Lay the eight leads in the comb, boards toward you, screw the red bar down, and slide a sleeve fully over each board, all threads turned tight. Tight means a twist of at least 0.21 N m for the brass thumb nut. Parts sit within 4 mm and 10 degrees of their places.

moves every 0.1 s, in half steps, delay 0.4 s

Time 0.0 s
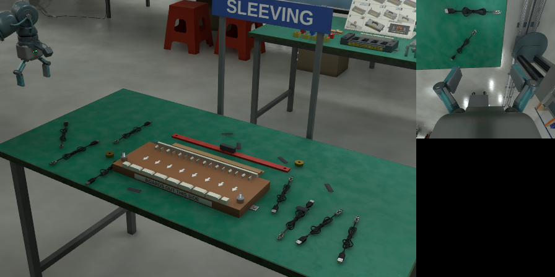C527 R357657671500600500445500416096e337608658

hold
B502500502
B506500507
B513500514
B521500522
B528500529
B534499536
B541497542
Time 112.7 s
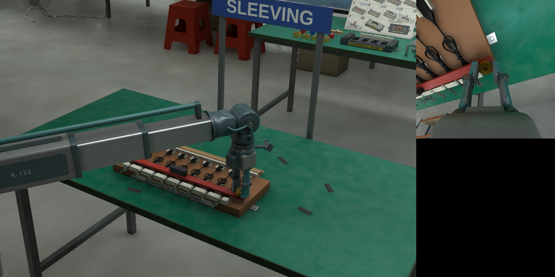C527 R527705580500600500548500412029e504649571

R500500500500666500500
R500500500500666500500
R500500500500668500500
R500500500500668500500
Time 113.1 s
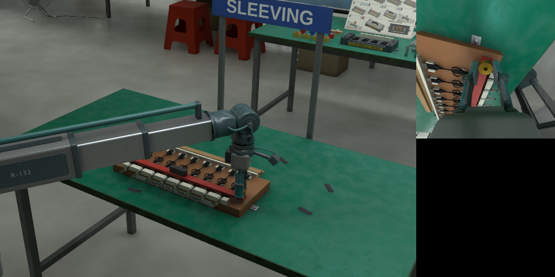C527 R527705580499600500462500408029e504649571

R500500500500668500500
R500500500500666500500
R500500500500666500500
R500500500500658500500
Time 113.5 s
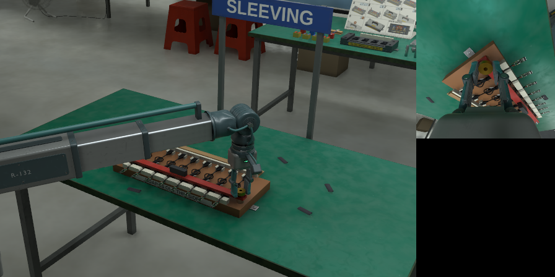C527 R527705580500600500404500473029e504649571

R500500500500616500500
R500500500500568500500
hold
hold
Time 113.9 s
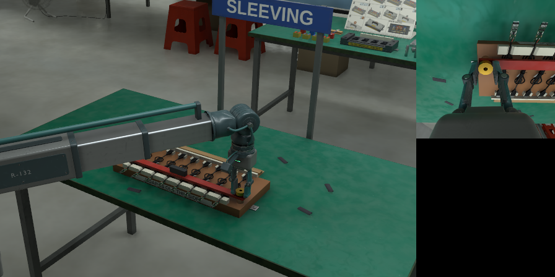C527 R527705580500600500419500558029e504649571

hold
hold
R500500500500488500510
R500500500500470500509
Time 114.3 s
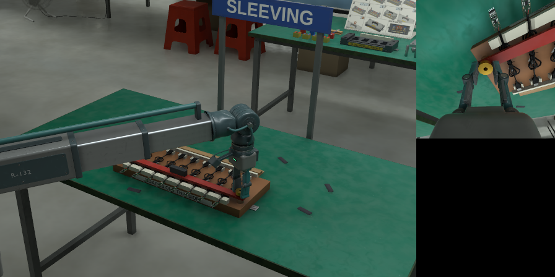C527 R527705580500600500448500585029e504649571

R500500500500428500500
R500500500500386500500
R500500500500356500500
R500500500500342500500
R500500500500336500500
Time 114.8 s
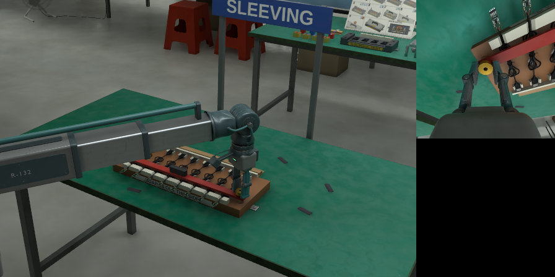C527 R527705580500600500444500583030e504650571

R500500500500334500500
R500500500500334500500
R500500500500334500500
R500500500500334500500
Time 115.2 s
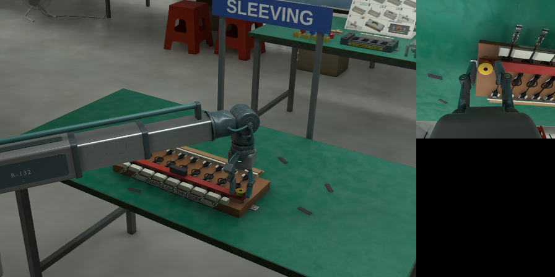C527 R527705580500600500405500530038e504650571

R500500500500334500500
R500500500500334500500
R500500500500334500500
R500500500500334500500
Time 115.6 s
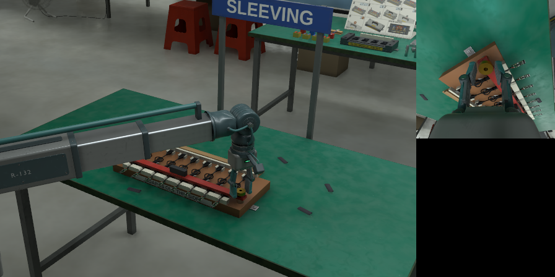C527 R527705580500600500417500444038e504650571

R500500500500334500500
R500500500500334500500
R500500500500334500500
R500500500500332500500
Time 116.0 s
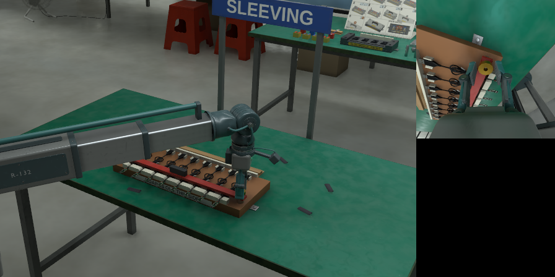C527 R527705580500600500491500400038e504650571

R500500500500332500500
R500500500500334500500
R500500500500334500500
R500500500500334500500
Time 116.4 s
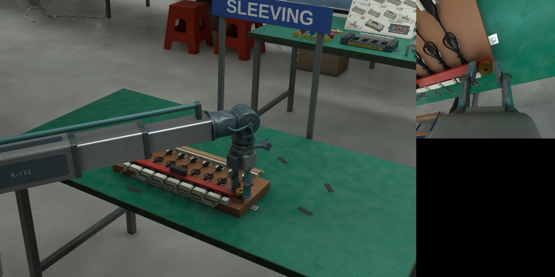C527 R527705580500600500572500431038e504650571

R500500500501334498500
R500500500501334498500
R500500500500342500500
R500500500500384500500
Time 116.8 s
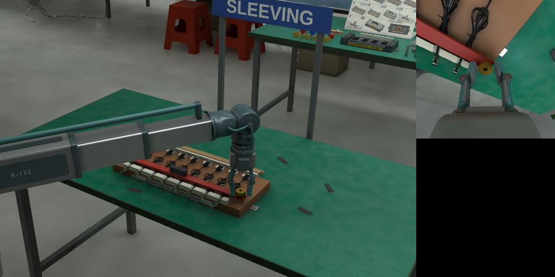C527 R527705580500600500599500514038e504650571

R500500500500432500500
hold
hold
hold
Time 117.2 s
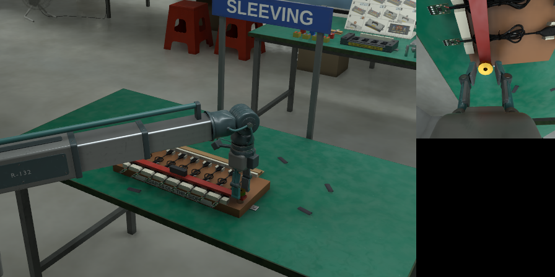C527 R527705580500600500551500586038e503650571

hold
R500500500500512500476
R500500500500530500500
R500500500500572500500
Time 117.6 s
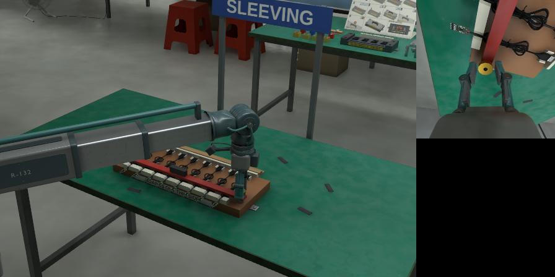C527 R527705580500600500524500597038e504650571

R500500500500612500500
R500500500500644500500
R500500500500658500500
R500500500500664500500
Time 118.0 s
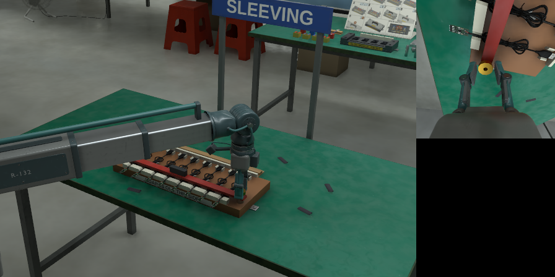C527 R527705580500600500532500595033e504650571

R500500500500666500500
R500500500500666500500
R500500500500666500500
R500500500500668500500
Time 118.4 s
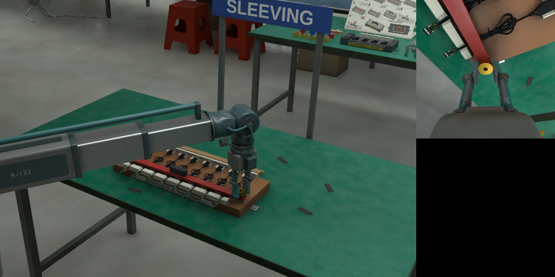C527 R527705580500600500588500548028e503650571

R500500500500668500500
R500500500500668500500
R500500500500666500500
R502500501501666498500
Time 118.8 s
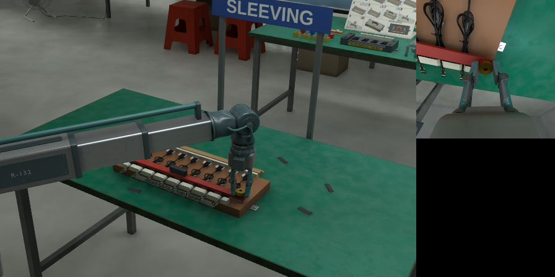C527 R527705580500600499592500462028e504650571

R502500501501666498500
R502500501501666498500
R500500500500666500500
R500500500500666500500
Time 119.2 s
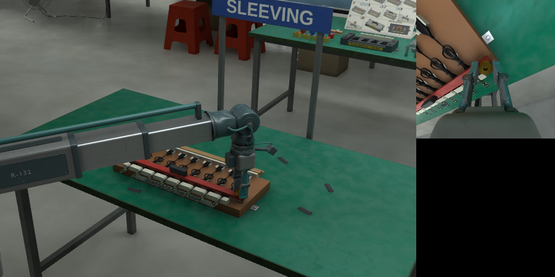C527 R527705580500600500527500404028e504650571

R500500500500666500500
R500500500500668500500
R500500500500668500500
R500500500500668500500
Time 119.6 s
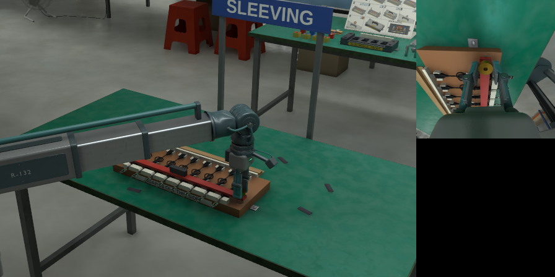C527 R527705580500600500442500418028e504650571

R500500500501666498500
R500500500501666498500
R500500500500658500500
R500500500500616500500
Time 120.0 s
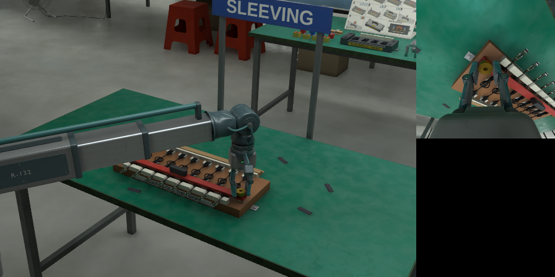C527 R527705580500600500400500495028e504650571

R500500500500568500500
hold
hold
hold
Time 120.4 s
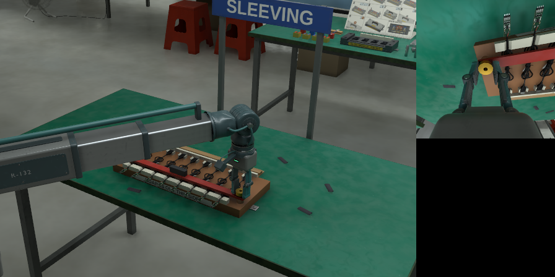C527 R527705580500600500432500573028e504650571

hold
R500500500500488500510
R500500500500470500500
R500500500500428500500
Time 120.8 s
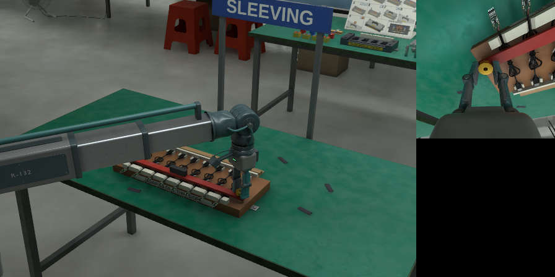C527 R527705580500600500448500585028e504650571

R500500500500388500500
R500500500500356500500
R500500500500342500500
R500500500500336500500
R500500500500334500500
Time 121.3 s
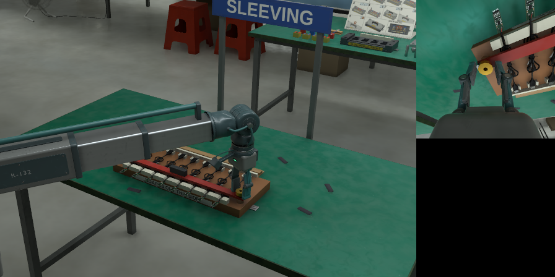C527 R527705580500600500437500577038e504650571

R500500500500334500500
R500500500500334500500
R500500500500334500500
R500500500500334500500
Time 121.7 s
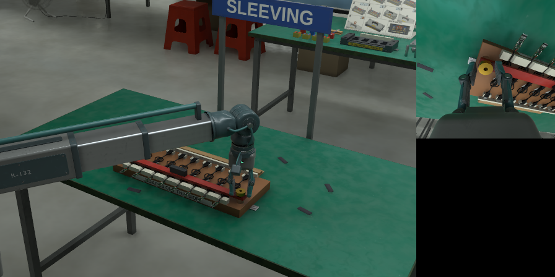C527 R527705580500600500400500509038e504650571

R500500500500332500500
R500500500500332500500
R500500500500334500500
R500500500500334500500
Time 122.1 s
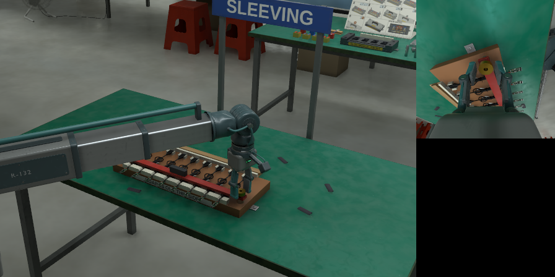C527 R527705580500600500431500428038e504650571

R500500500500334500500
R500500500500334500500
R500500500500334500500
R500500500500334500500
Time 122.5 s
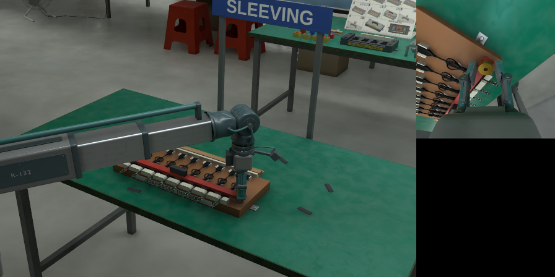C527 R527705580500600500514500401038e504650571

R500500500501334498500
R500500500501334498500
R500500500501334498500
R500500500498334499500
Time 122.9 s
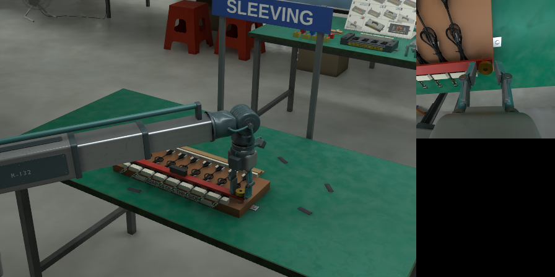C527 R527705580499600500586500449038e504650571

R500500500498332499500
R500500500498342499500
R500500500500382500500
hold
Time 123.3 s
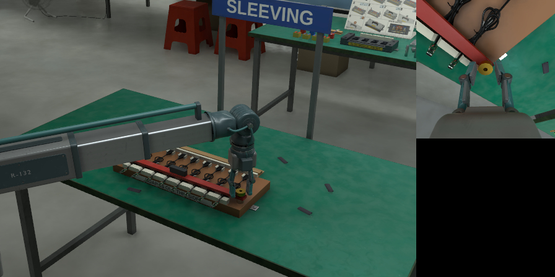C527 R527705580500600500593500535038e504650571

hold
hold
hold
hold
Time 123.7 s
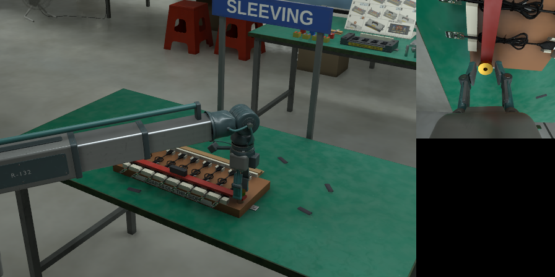C527 R527705580500600500536500593038e503650571

R500500500500512500476
R500500500500530500500
R500500500500572500500
R500500500500612500500
